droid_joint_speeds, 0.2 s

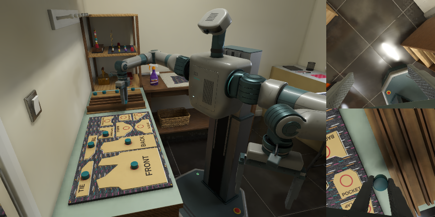R joints 104 100 -107 124 86 -90 74, 350 -562 90, 0 -1 -100, -76 -65 1, 33. L joints 90 99 -79 132 -83 98 -112, 334 511 173, 0 0 -100, 57 -82 0, 128. Torso joints 661. Base. Camera 811 724 679, -47 -77 -44, -85 53 -1

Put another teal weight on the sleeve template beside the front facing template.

[-0.15, -0.64, 0.04, 0.30, 0.05, 0.16, 0.92, 1.00, 0.00, 0.01, 0.00, 0.00, 0.00, 0.00, 0.00, 0.00, 0.000, 0.000, 0.000, 0.00]
